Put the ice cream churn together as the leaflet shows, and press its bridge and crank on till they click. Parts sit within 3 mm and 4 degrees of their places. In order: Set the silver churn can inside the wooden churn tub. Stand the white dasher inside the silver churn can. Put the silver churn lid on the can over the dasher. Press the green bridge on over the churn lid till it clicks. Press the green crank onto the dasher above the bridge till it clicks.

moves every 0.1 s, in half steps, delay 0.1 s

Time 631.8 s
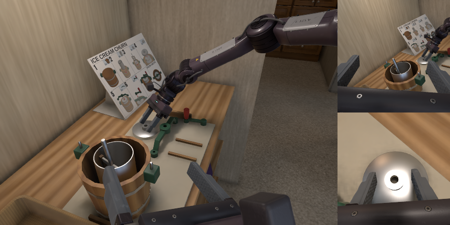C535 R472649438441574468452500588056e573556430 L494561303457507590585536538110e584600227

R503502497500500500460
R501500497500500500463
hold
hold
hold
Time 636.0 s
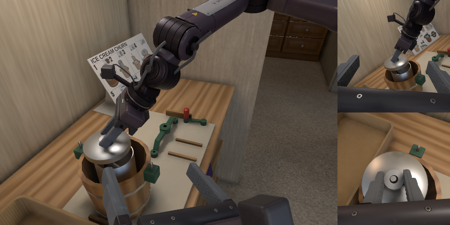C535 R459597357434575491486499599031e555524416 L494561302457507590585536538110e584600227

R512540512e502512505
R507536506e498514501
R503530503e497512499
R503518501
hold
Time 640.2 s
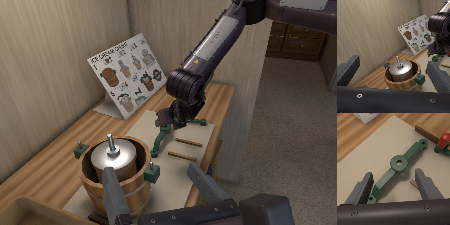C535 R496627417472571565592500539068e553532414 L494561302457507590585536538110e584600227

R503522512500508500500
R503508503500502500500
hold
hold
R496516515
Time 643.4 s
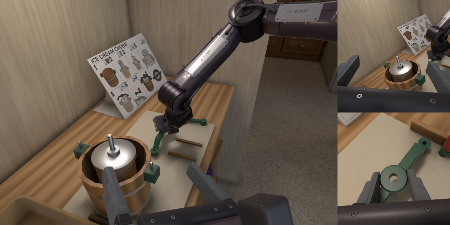C535 R493640430477571567594500533043e554542415 L494562302457507590585536538110e584600227

R494410487500474500500
R489406481501468502500
R485414472500464500500
R482422464500464500500
R479430459500464500500e531448515
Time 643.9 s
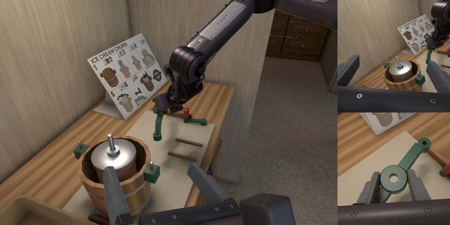C535 R489616425459571558581500558043e563526424 L494561302457507590585536538110e584600227

R480436454500464500500e528452509
R478438451501464502500
R477444449500464500500
R476448447500464500500
R476454443500464500500
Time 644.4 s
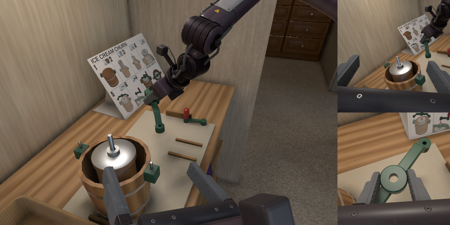C535 R483600413443571542559500580043e571514428 L494561302457507590585536538110e584600227

R475458439500464500500
R474458437499464503500e510478498
R475462434499464503500
R474466433500464500500
R473470431500464500500
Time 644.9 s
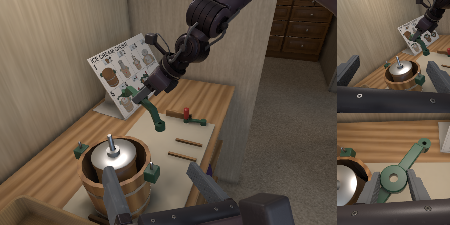C535 R475588394432571518525500597043e574509428 L494561302457507590585536538110e584600227

R472472427500464500500
R473476425500464500500e483490481
R470482419501464502500e477492478
R469490415499464503500e471498476
R471504416498466501500
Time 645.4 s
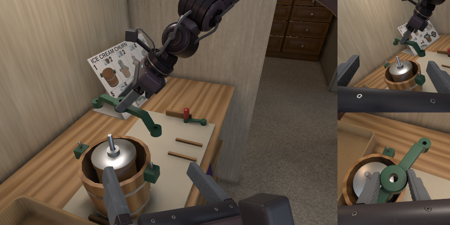C535 R466581373430571494490499600043e570507424 L494561302457507590585536538110e584600227

R474518426500470500500
R484528450500478500500
R493530475498484501500
R501520493
hold
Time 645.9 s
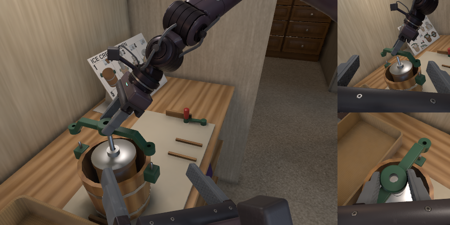C535 R460587358433571478468500595043e562511418 L494562302457507590585536538110e584600227

hold
hold
R502516504
R502532505503500501500
R504538505
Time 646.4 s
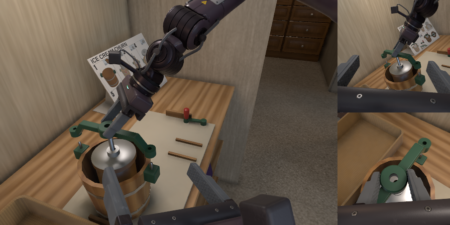C535 R461590359433571478469500595043e562512419 L494561302457507590585536538110e584600227

R503534501
R503532501
R504532500
R504528500e494508496
R503526501e493506494
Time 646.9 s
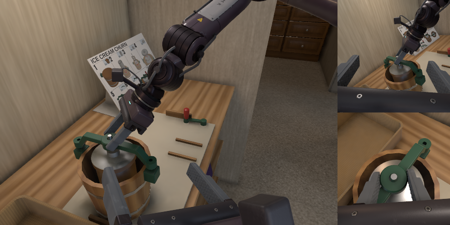C535 R461599359433571478468499595043e559517418 L494561302457507590585536538110e584600227

R503514503
hold
hold
R503516501
R503526501
R503532503
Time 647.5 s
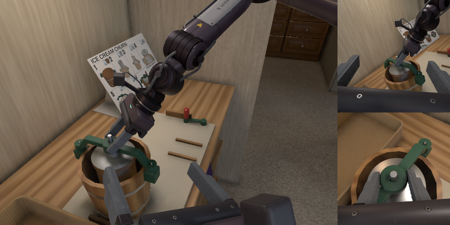C535 R460601359432570478468500595043e559518418 L494561302457507590585536538110e584600227

R503538503
hold
R503538503502502495500
hold
hold
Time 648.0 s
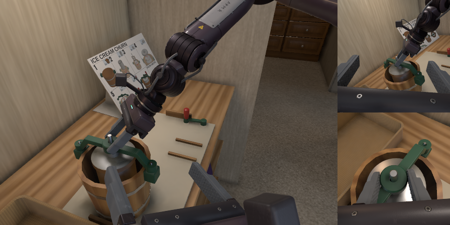C535 R460601359431568477468500595043e559519418 L495561302457507590585536538110e583600227

R505518502
R505502502
R504496500
R504492500
hold
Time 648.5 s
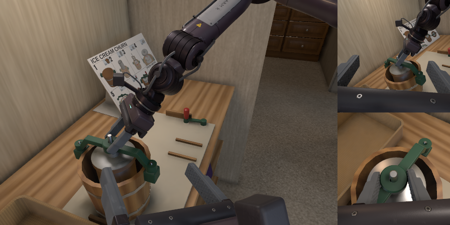C535 R460601359433571477468500595043e559518418 L493562302457507590585536538110e583600227

hold
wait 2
R503494501
R503498501501502502525
hold
hold
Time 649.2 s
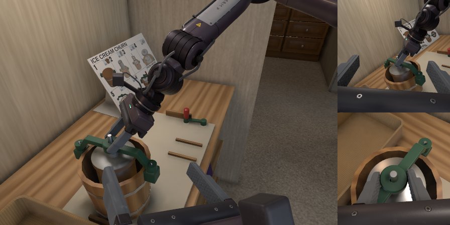C535 R460601359433571478468500595043e559518418 L494561302457507590585536538110e584600227

hold
hold
hold
hold
hold
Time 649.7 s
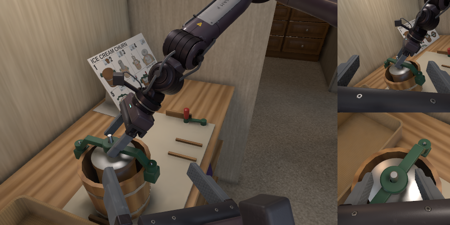C535 R460601359432570478469500595068e559518418 L494561302457507590585536538110e584600227

hold
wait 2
R512478503
R524454509
R537440519
R548444529500502500500e547460527
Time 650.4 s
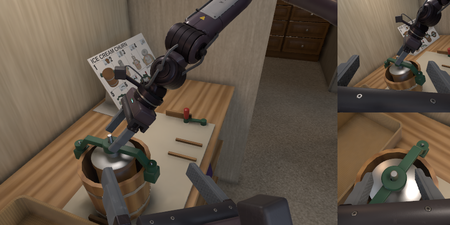C535 R462596360432570479469499595068e561515420 L494562302457507590585536538110e584600227

R558466546
R567492562500504500482
R571512571499506498500
R572522573499506498500
R570528574500506500500e587540553
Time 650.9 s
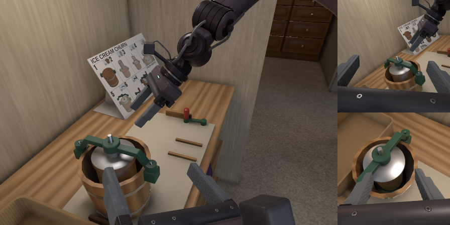C535 R479589373432571481472500596068e579511432 L494561302457507590585536538110e584600227

R571532576500506500500e592554549
R570536574500506500500e597556540
R568536573500506500500e599560530
R568538573500508500500e600556519
R566540573502508499500e600546508
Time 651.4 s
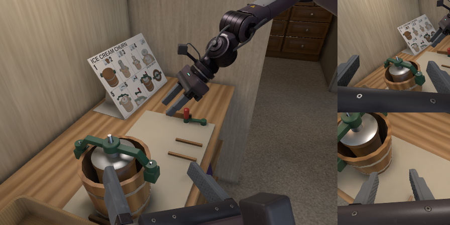C535 R498597394431570484478500598050e606525444 L494561302457507590585536538110e584600227

R565542572500508500500e598546500
R565544572500508500500
R565546572500506500500
R562548571500506500500
R561550571500508500500
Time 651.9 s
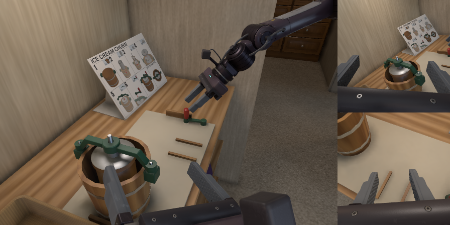C535 R516608414430570490485500599050e633537443 L494561303457507590585536538110e584600227

R561550571500508500500
R560552570500506500500
R558554570500506500500
R555558569500508500500
R551560565502506499500e510488498
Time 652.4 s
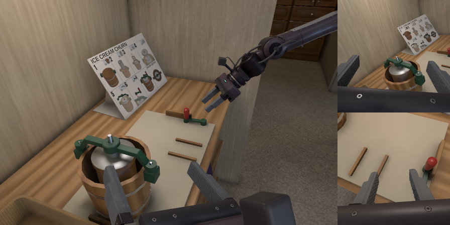C535 R532622434429570494491500600050e649540437 L494561303457507590585536538110e583600227

R543564557502506499500e492488506
R533564549e479494512
R520552535500504500500e475498513
R508538518e477500512
R502522505e485502507
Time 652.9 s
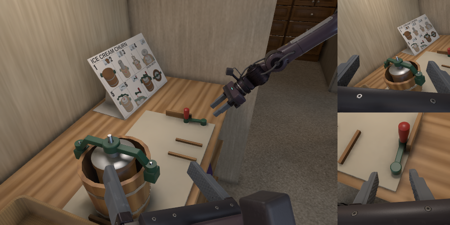C535 R542639449429571497496500600050e646538438 L494561303457507590585536538110e583600227

Re496500502
hold
hold
hold
hold
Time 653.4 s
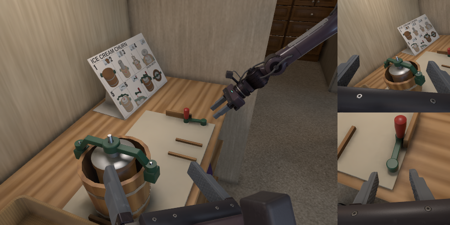C535 R543641450429571498497500600050e643539439 L494561303457507590585536538110e584600227

R498500496
hold
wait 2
R485516496
R471530493
R464538494
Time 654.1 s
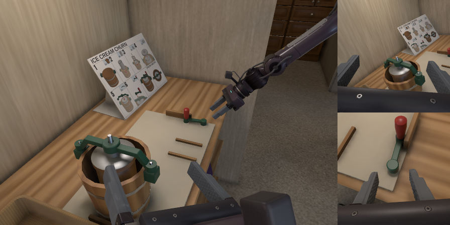C535 R541642450429571498497500600050e641539440 L494561303457507590585536538110e583600227

R465536496500500500500
R472532497
R479524498e473518503
R488512497e487514501
R498504496
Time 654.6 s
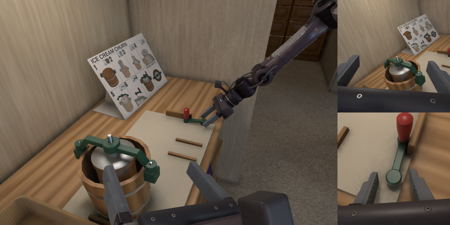C535 R532651449429571497496500600050e629544443 L494561303457507590585536538110e584600227

hold
R502500499500500500460
R501502497500500500460
R501502497500500500460
R501500497500500500460
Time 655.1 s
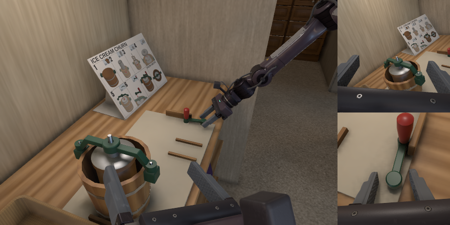C535 R532652449429571498496500600046e628544443 L494561303457507590585536538110e584600227

R502500499500500500469
hold
hold
hold
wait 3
R498474496
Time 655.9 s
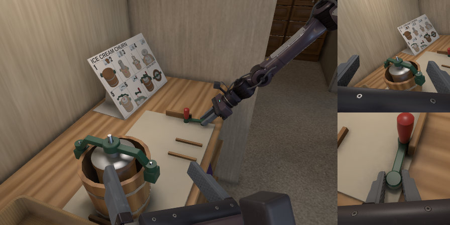C535 R532652449430571497496500600025e628544443 L494561303457507590585536538110e584600227

R496446491
R484428474
R470422458501502502500
R458422444
R449430435500502500500
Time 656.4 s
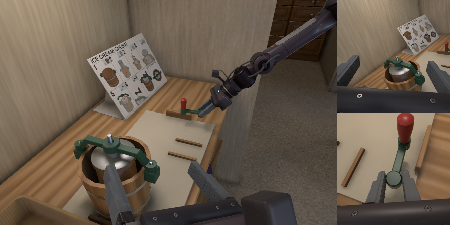C535 R527635443429570499498500600025e635540442 L494561303457507590585536538110e584600227

R447436430
R447440430500502500500
R446440428
R445442426
R445446426500502500500e432492511
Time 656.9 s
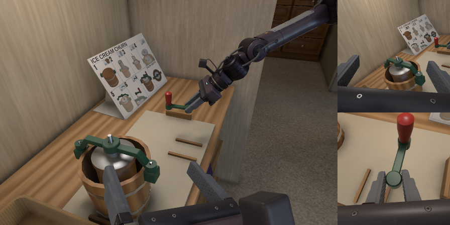C535 R512618424429571499499500600025e630540443 L494561303457507590585536538110e584600227

R442448425500504500500
R442446425
R444450424501502502500
R442450425501502502500
R441452423500502500500
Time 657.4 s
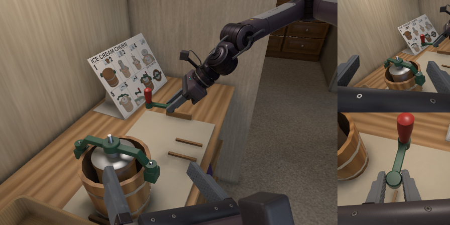C535 R496603404429571501502500600025e609538445 L494561303457507590585536538110e584600227

R441454423500502500500e393474476
R441456421501504502500e392472465
R441458421e397476456
R442460421500502500500e402472448
R441462421
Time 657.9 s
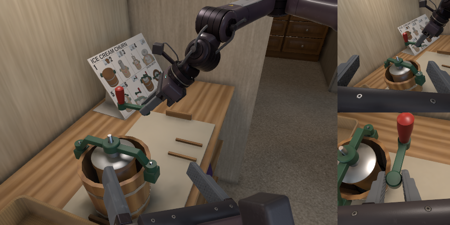C535 R479591382429571503504500600025e580532437 L494561302457507590585536538110e584600227

R440466420500502500500
R444478424
R449490431499502503500
R463506451
R478518470
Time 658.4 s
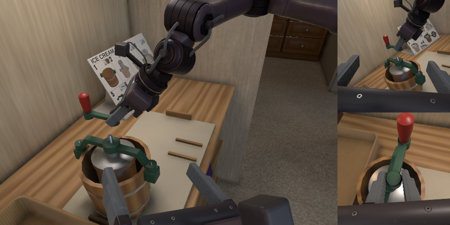C535 R462585362429571504506500600025e558528420 L494562302457507590585536538110e584600227

R492514488
hold
hold
hold
hold
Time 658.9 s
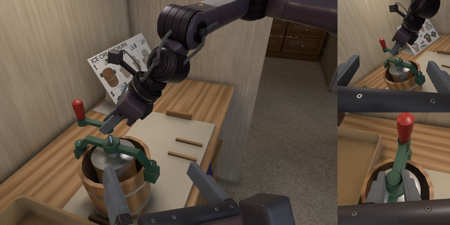C535 R460587359429570504506500600025e555529416 L494561302457507590585536538110e584600227

hold
R503502503
hold
hold
hold
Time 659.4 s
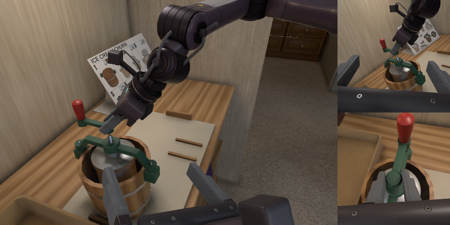C535 R460587359429570504506500600025e555529416 L494561302457507590585536538110e584600227

hold
R503512503500502500500
R503524503
R503528503500500500500
R503524503
R503522503500500500500
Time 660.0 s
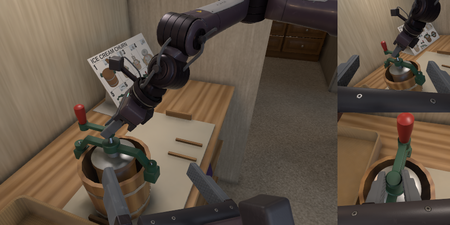C535 R460591360429571505507500600025e554531416 L494561302457507590585536538110e584600227

R503520501
hold
R504506500
hold
hold
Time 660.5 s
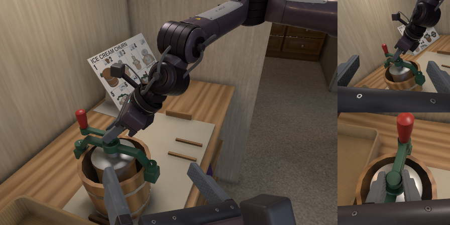C535 R460594360429570505507500600025e554533416 L494561302457507590585536538110e584600227

R503512501
R503518501
R505522502
R505526502
hold
hold
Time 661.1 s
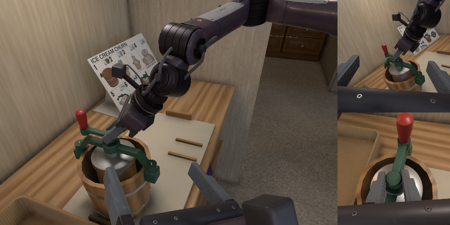C535 R460594359428569505507500600025e554533416 L494561302457507590585536538110e584600227

hold
R503532503
R505536502
R506536504
hold
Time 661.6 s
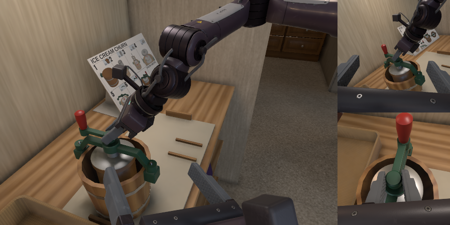C535 R460595359427569505507500600025e554534416 L494561302457507590585536538110e584600227

R506534504
hold
R506530504
R508516503
R508500503
R505496502
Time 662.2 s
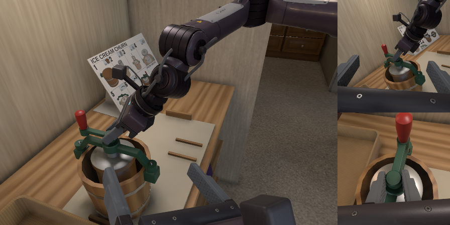C535 R460595360428570505507500600025e554534416 L494562302457507590585536538110e583600227

R503492501
hold
hold
R504502500
R503508501
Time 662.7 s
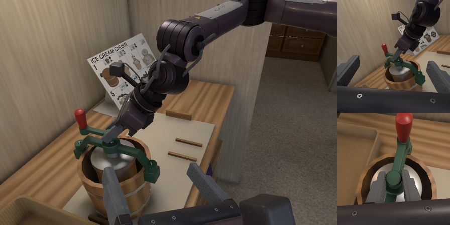C535 R460594360430571505507500600025e554533416 L494561302457507590585536538110e584600227

hold
hold
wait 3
R505500502
hold
hold
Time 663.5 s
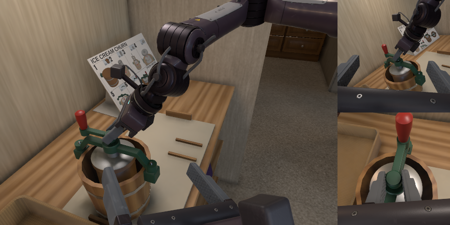C535 R460595360429571505507500600025e554533416 L494561302457507590585536538110e584600227

hold
R504500500502500499525
hold
R503500503
hold
hold
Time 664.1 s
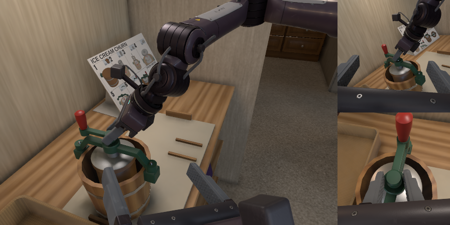C535 R461595360429571505507499600038e554533416 L494561302457507590585536538110e584600227

R503502501
R506492499
R515472500e503476501
R525450502
R535434504
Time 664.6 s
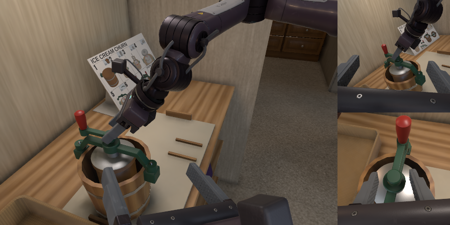C535 R462590360430571505507499600050e555531416 L494562302457507590585536538110e584600227

R542424510
R547422516
R545426522
R542434521e528462518
R533448516e527454512
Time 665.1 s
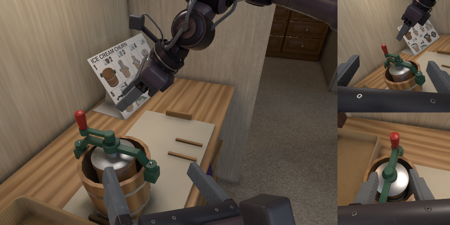C535 R473570363429571505507500600050e561521421 L494561302457507590585536538110e583600227

R525462511e525452506
R517478508e519464503
hold
hold
hold
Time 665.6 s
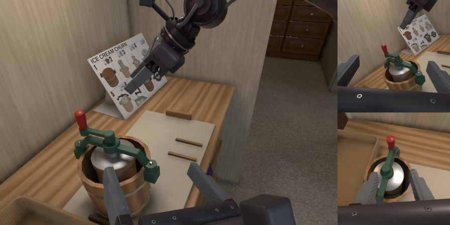C535 R478562365430571505507499600050e566512423 L494561302457507590585536538110e584600227

hold
R504500500
hold
hold
hold
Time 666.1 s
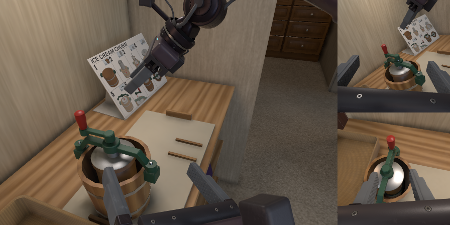C535 R478562365430571505507499600050e566512423 L494561302457507590585536538110e584600227

hold
hold
hold
hold
hold
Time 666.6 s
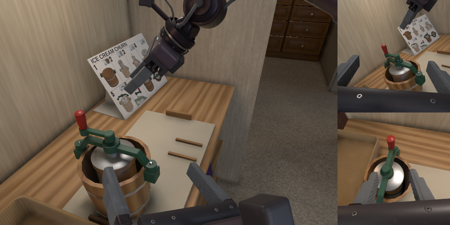C535 R478562365430571505507499600050e566512423 L494561302457507590585536538110e584600227

hold
hold
hold
hold
hold
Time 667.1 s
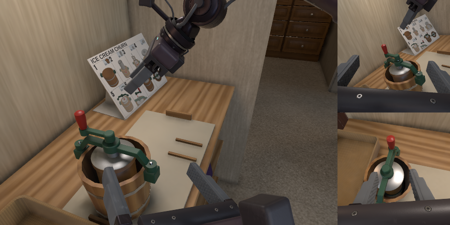C535 R478562365430571505507499600050e566512423 L494561302457507590585536538110e584600227

done
